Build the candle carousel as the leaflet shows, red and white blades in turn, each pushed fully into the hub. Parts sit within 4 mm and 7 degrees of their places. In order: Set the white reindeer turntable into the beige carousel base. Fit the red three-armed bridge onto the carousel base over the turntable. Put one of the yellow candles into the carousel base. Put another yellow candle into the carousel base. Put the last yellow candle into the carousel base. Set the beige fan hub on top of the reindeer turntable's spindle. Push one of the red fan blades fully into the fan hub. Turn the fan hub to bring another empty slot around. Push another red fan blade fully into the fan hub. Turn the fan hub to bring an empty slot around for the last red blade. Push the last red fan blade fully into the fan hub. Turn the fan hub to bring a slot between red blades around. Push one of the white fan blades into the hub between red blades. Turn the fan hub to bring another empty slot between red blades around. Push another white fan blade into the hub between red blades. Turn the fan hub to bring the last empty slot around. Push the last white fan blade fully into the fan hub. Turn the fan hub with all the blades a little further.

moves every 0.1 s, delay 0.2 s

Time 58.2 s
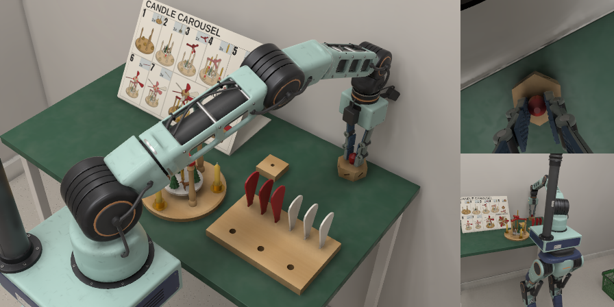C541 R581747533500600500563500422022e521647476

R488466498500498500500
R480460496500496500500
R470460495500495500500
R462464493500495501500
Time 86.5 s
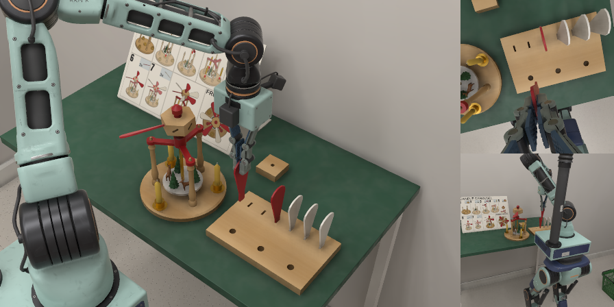C541 R509701477500600500577500437003e426605469

Re509484479
R498494498501499501500e509482474
R495485494504498502500e506480468
R490473488507497504500
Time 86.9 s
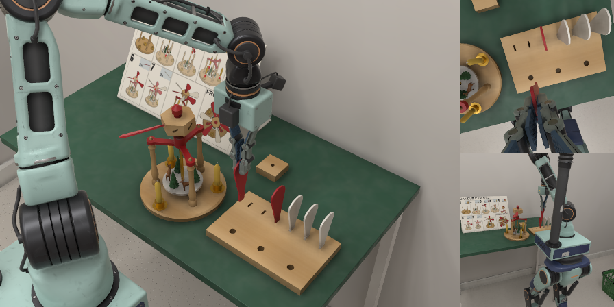C541 R509700477499600500577500437003e429597459

R486463484510496507500
R485461482513495510500
R486464483514494511500e507486456
R488469487514493511500e508492470
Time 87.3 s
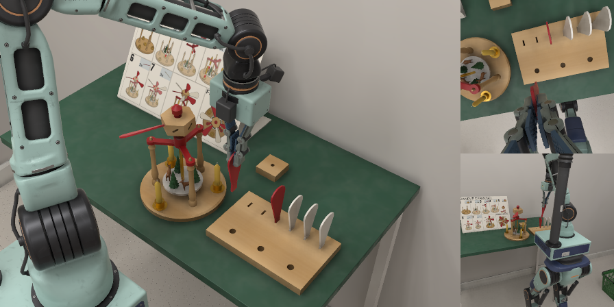C541 R504686471490598515580517443003e431588437

R490475491514493510500
R493482493514493511500
R495487496515493511500
R499493500515493510500
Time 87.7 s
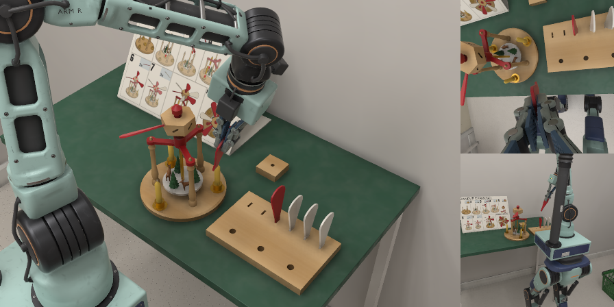C541 R499675467476592532581537455003e436585424

R500498503515494510500
R502502505515494510500
R503506508515494509500
R505511511515494509500
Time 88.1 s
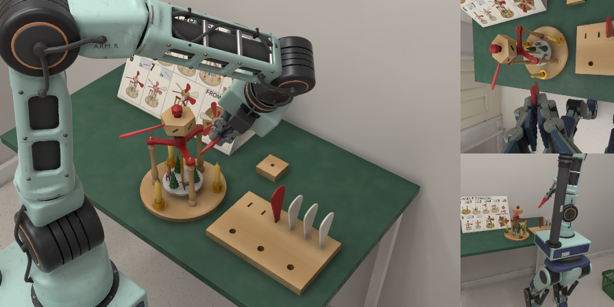C541 R499673467456575550577560477003e455586402

R506515513515494509500
R507518515515494509500
R507521517514494509500
R508523519514495509500
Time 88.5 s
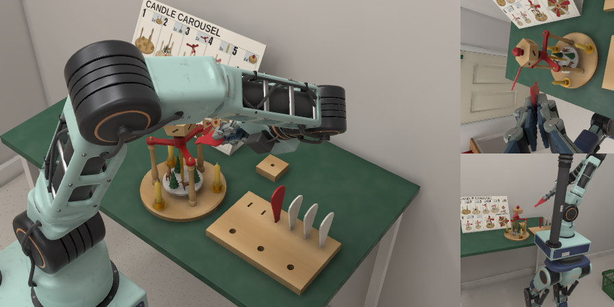C541 R501680473441555559568573500003e480600385

R508525520515495509500
R508527521515494509500
R508527522514494509500
R506527523513495508500
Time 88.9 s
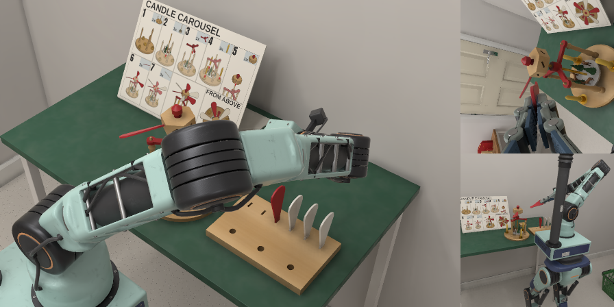C541 R505691482428531562555580524003e505623382

R505524520511496507500
R502517516508497505500
R497511513505499503500
R495505508502500501500
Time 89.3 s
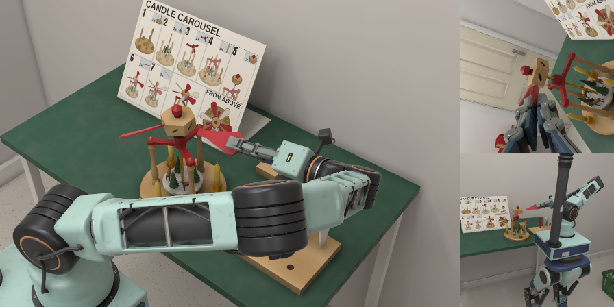C541 R507700490422513561544580540003e519646388

hold
hold
hold
hold
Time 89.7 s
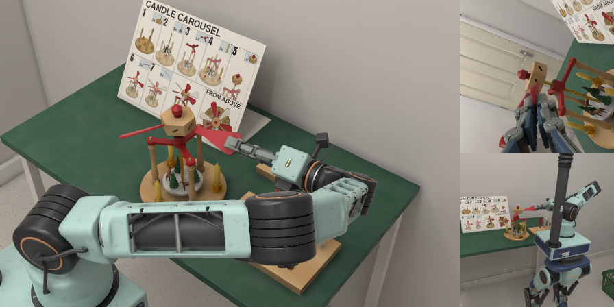C541 R505702493421510560543580543003e520648389

R496500502
R492501505501500501500
R491501506
R493501505
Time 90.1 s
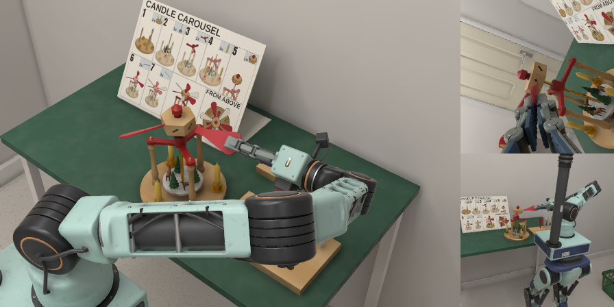C541 R504702494421509560542580543003e520648389

R494501505
R493501505
R492502506498500502500
R492502506497500504500
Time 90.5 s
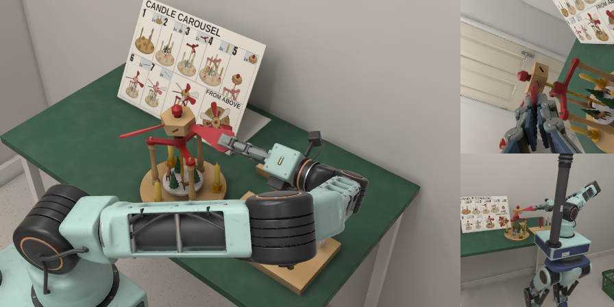C541 R501703496421509560542580543003e520648390

R494502505
R496501503
R498500502
R499500501
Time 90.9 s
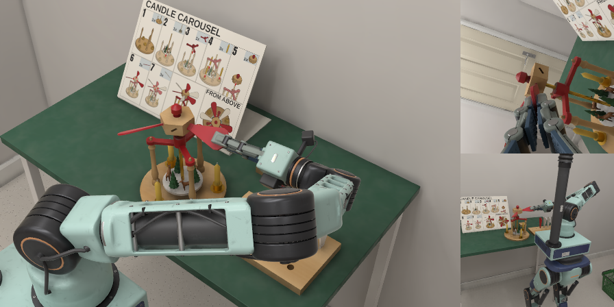C541 R498704498421507560539582541003e521649391

hold
hold
R500500500500500500530
hold
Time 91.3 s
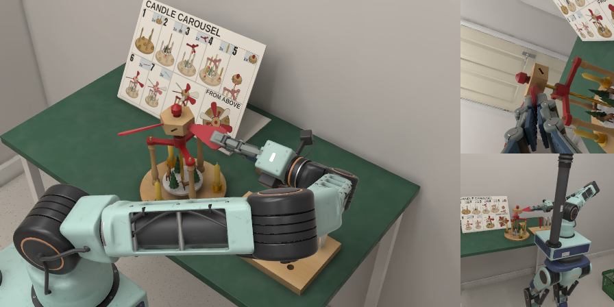C541 R498704498421508560539582541003e521649391

hold
hold
hold
hold
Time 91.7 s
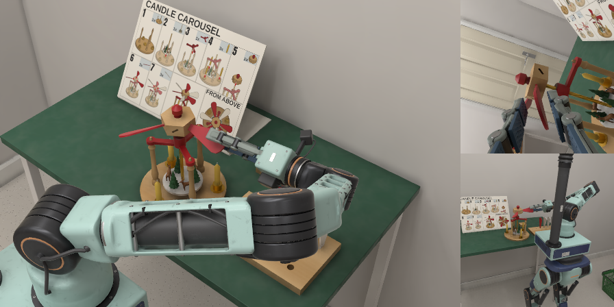C541 R498704498421508560539582541036e521649391

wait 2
R508499494500500500504
R516498488
R518498486499500499500
R516496487499499498500e498497495
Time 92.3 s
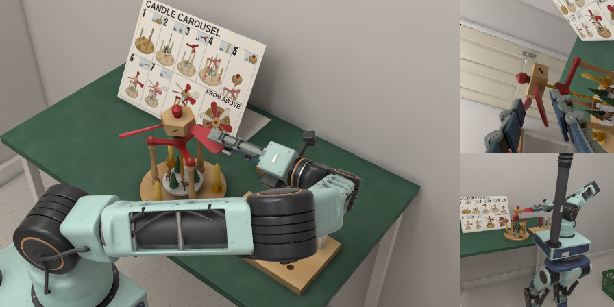C541 R501703496421508560539582541040e520649390

R514492489498498494500e495487498
R512488490496497489500e492476502
R511484491494496485500
R511480491494495484500
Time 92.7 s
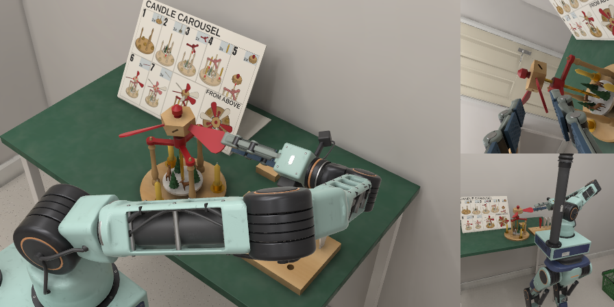C541 R508700490420518558546580539040e518642390

R510475491494495483500
R508473492494495483500
R503470494494495484500
R499468498494495484500
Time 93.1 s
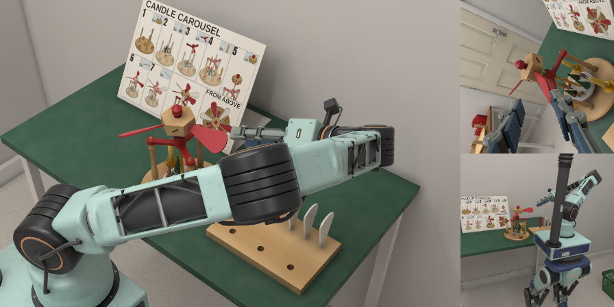C541 R512688486425546548564568536040e510625393

R494466500494495483500
R489467503494495483500
R485469507494495483500
R481472511494495484500
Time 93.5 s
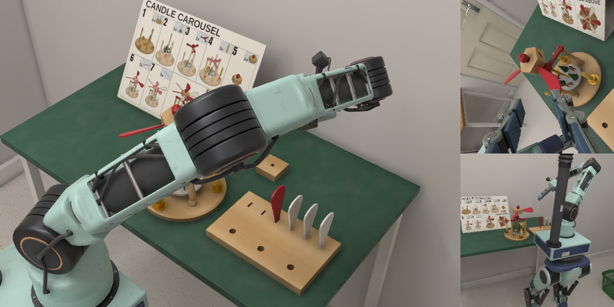C541 R510675486435566539576554535040e496607398

R477478514494495484500
R474484517494495484500
R472493520494495484500
R471501523494495484500
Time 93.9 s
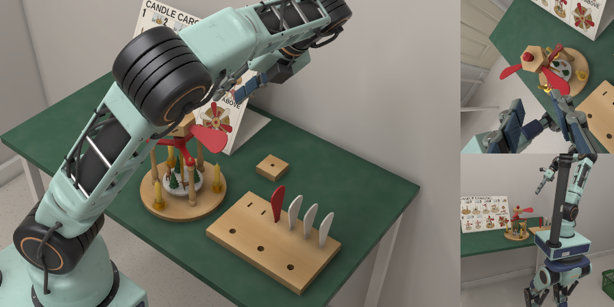C541 R501665492452583528586537536040e478594406

R470511526494495483500
R469520528494495483500
R470526528495495483500
R472530528495496483500
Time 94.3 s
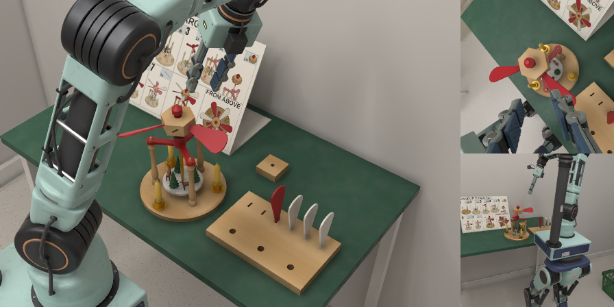C541 R488669503473595516589518541040e466589415

R476531525495496484500
R479530522495496485500
R486525516497497489500
R491520509499498494500
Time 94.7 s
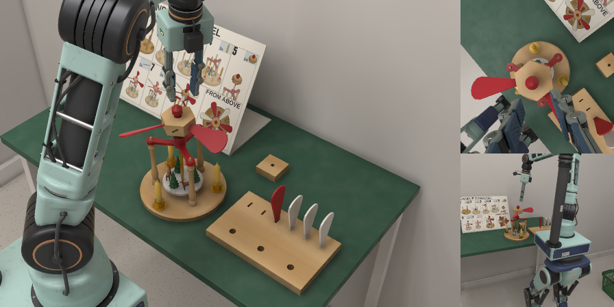C541 R476684515499600505588499547040e465590426

R497511504500499497500
R500503501
hold
hold
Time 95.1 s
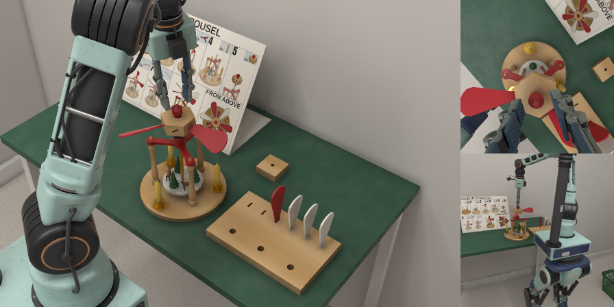C541 R475688517503600504588495548040e465591430

R500507499
R500514499
R500516499e509504503
R500514500
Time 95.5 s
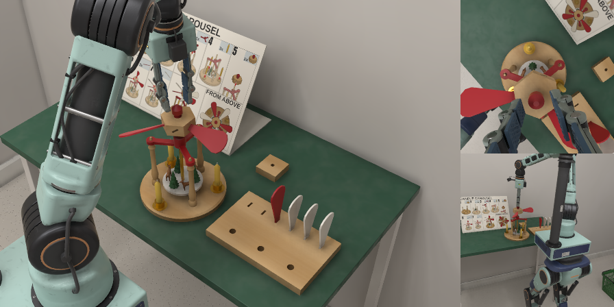C541 R475691516503600504588495548040e466591431

R500509500
R500503500
hold
hold
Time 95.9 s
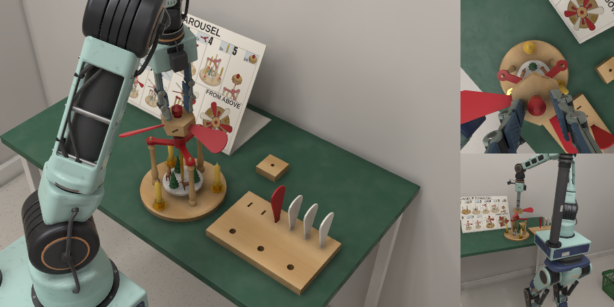C541 R475695516503600504588495548040e469592432

R500500500500501500478
hold
R500500500500500500500
hold
hold
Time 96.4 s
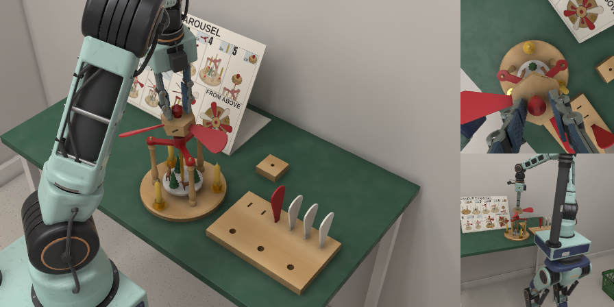C541 R475695516503600504588495548023e468592432

hold
R500499500499501500500
R501499501498508502500
R501498502496517503500
R501499502497530503500
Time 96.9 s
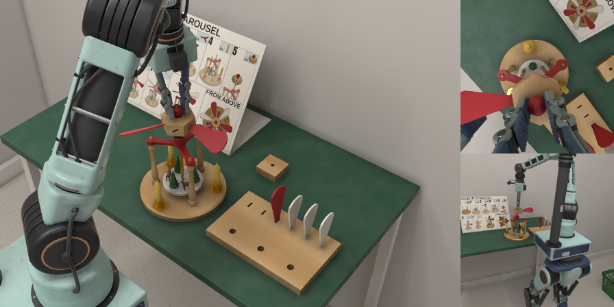C541 R475695516502600503590497543023e469593433

R500500501499541501500
R500499500501546500500
R500499500501547500500
R500499500500547500500
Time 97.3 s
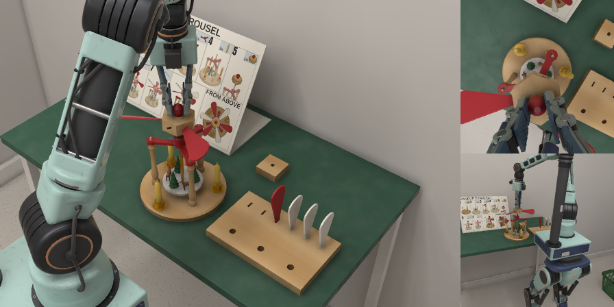C541 R475695517500600500598500479023e466592436

R500500500500547501500
R500500500500546501500e494499501
R500499500500546500500
R500499500500546500500
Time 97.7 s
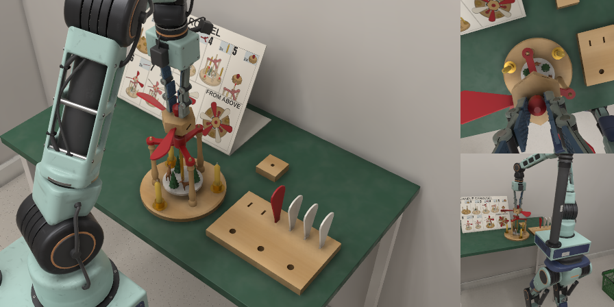C541 R475695517500600500567500426023e462591437

R500500500501545500500
R500501500501535500500
R500501500500523500500
R500501500500511500500
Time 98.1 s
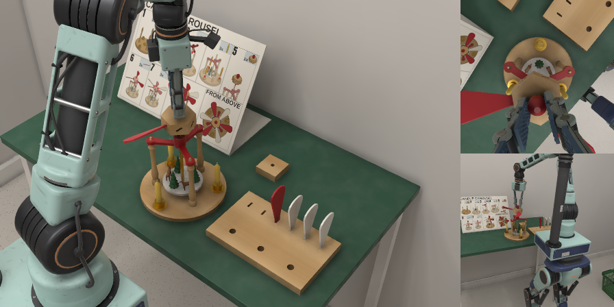C541 R475695517500600500510500400023e458590437

hold
hold
R500500500500500500511
hold
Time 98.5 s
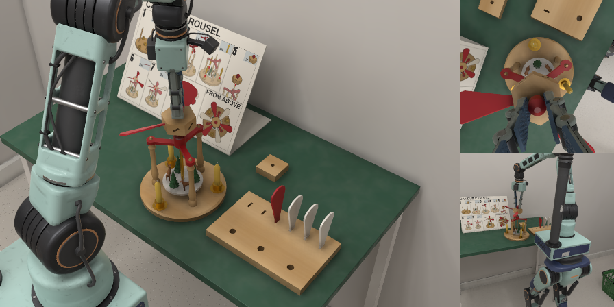C541 R475695517500600500500500400023e458590437

hold
hold
hold
hold
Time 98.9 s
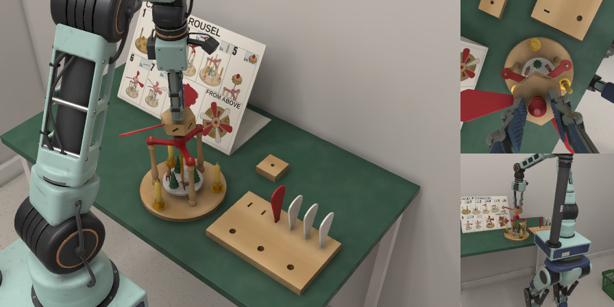C541 R475695517500600500500500400034e458590437

R500489500
R500478499
R503472498500499500500
R509471495500497500500
R521473490499492500500
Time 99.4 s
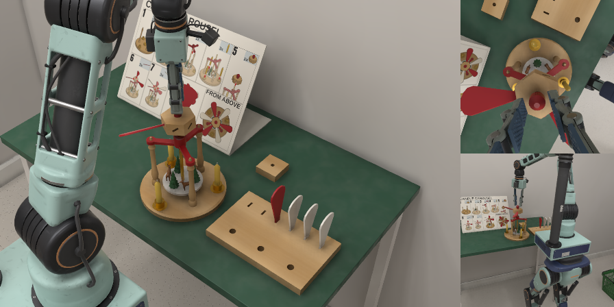C541 R475687516500600500501500400034e456589435

R532477484499487500500
R542485479500485500500
R547493476500484500500
R547504476499483500500e515502493
